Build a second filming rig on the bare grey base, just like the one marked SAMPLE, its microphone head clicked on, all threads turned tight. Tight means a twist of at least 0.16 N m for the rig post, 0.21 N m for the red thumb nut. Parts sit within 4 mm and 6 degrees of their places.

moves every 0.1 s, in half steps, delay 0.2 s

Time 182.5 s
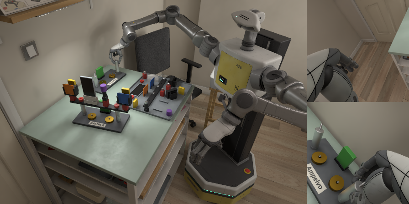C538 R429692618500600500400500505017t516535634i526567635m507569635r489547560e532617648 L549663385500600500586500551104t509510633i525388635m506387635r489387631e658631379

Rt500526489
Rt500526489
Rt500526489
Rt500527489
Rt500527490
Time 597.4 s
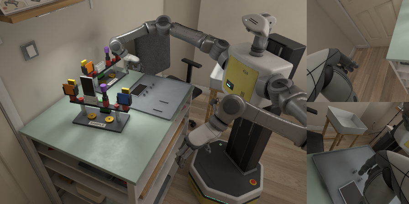C538 R470696581501600502600499496056t511502634i516600635m506547580r489543571e519623609 L537664381500600500592500538104t509510633i525388635m506387635r489387631e643631359

R536548483497552501500
R527534488497538501500
R516520491497524501500
R506508497
R504500497498504499500
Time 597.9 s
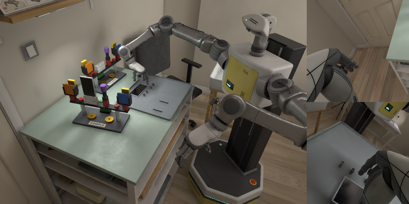C538 R479709576501600501587499451056t511502634i516600635m506547580r489543571e524625619 L537663381500600500592500538104t509510633i525388635m506387635r489387631e643631359

R503498499
hold
hold
R504508502494498503500t500501500i500499500
R503516504490498506500
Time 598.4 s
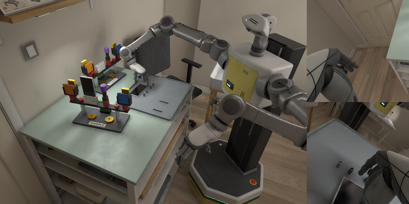C538 R479709576501600500586499448056t511502634i516600635m506547580r489543571e525626619 L537664381500600500592500538104t509510633i525388635m506387635r489387631e643631359

R503522504488500505500
R503526504488500505500
R504528502
R502526501
R501514498
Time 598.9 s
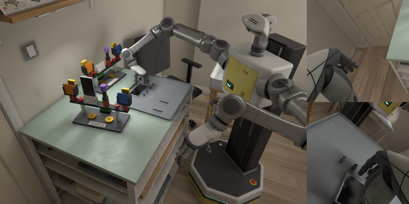C538 R480716576498600491586498449055t511503634i517599635m506547580r489543571e526629621 L537663381500600500592500538104t509510633i525388635m506387635r489387631e643631359

hold
R502504501
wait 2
R502502501
Rt501503500i500497500
Rt501506500i500494500
Rt501507500i500494500
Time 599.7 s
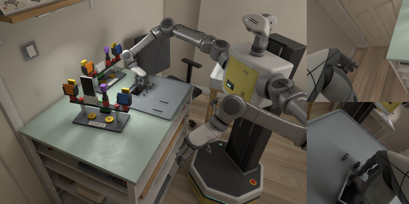C538 R479717576496600491586499449054t511503633i517599635m506547580r489543571e526629621 L537664381500600500592500538104t509510633i525388635m506387635r489387631e643631359

Ri500494500
Rt501507500i500494500
Rt501507501
Rt501507501
hold
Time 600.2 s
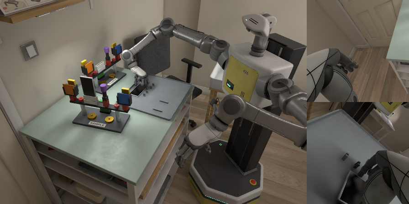C538 R479717576497600491586498449049t511505633i516593635m506547580r489543571e526630621 L537664381500600500592500538104t509510633i525388635m506387635r489387631e643631359

Rt501506500i500497500
Rt501505500
hold
Rt501506500
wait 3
Rt501507501
hold
hold
Rt500501500i500499500
Rt500505500i500495500m500500499
Rt500508500i500492500m501500496r500500497
Rt500508500
Rt501509500m500500497r500500497
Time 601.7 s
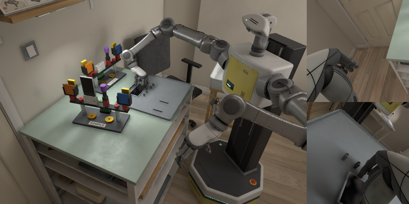C538 R479717576497600491586498449048t511505634i516589635m506547578r489544570e526630621 L537663381500600500592500538104t509510633i525388635m506387635r489387631e643631359

R502502501t501509500i501494500m500500497r500500497
R503500499501500498500t501509500m500500497r500500497
R501492498507500495500
R502484496513500493500t500509501m500500497r500501497
R499476493516500491500
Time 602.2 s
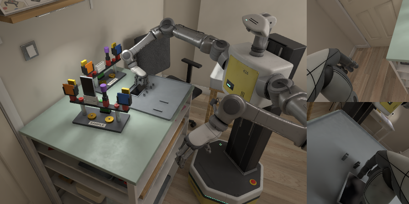C538 R479717576498600493586498449046t511506633i516589635m507547573r489544565e525629620 L537664381500600500592500538104t509510633i525388635m506387635r489387631e643631359

R499476493518500492500
R503482504513498493500
R507490517506494497500
R511496529
R515496535501496498500
